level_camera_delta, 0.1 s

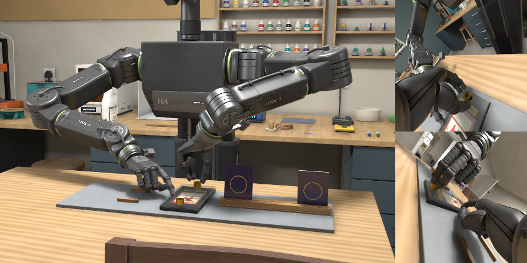R -93 349 1096, 27 89 -37, 51 -45 -73, 0, tips 28 65 79, 24 92 102, 4 34 54, -8 32 50, -19 31 46. L 0 307 1131, 1 100 0, 71 -1 -71, 25, tips 12 -21 104, 20 -59 106, 6 -58 105, -9 -34 54, -19 -34 48. Base. Camera 354, 0 17 99, 100 0 0

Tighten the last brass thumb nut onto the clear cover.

R499505499502501502500t500501500i496485504m500500500r500500501l500500500 L502504501500436500501t500500500i500500500m499501500r500500501l500500501 B500500500
